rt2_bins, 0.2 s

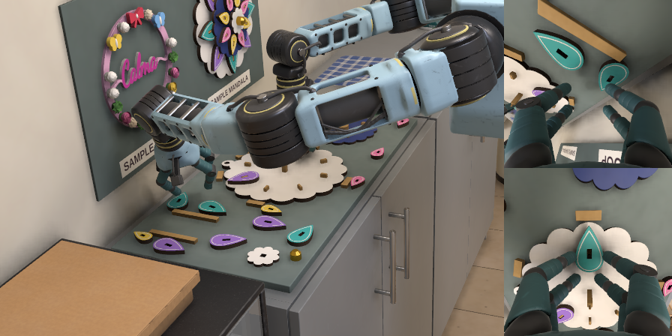R 480 -64 49, -1 -1 -100, -100 1 1, 35, tips 19 -23 131, 19 28 131, -19 17 130, -19 -19 130. L 607 157 62, 9 -48 -87, 89 44 -15, 46, tips 18 31 131, 19 -31 131, -19 -31 131, -19 31 131. Base. Camera -179 1299 747, 44 -78 -44, -89 -45 -9

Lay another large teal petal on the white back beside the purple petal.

0 127 129 123 128 128 128 209 128 128 128 128 128 128 128 128 128 128 128 128 129 128 123 128 128 128 149 128 128 128 128 128 128 128 128 128 128 128 128 128 128 128
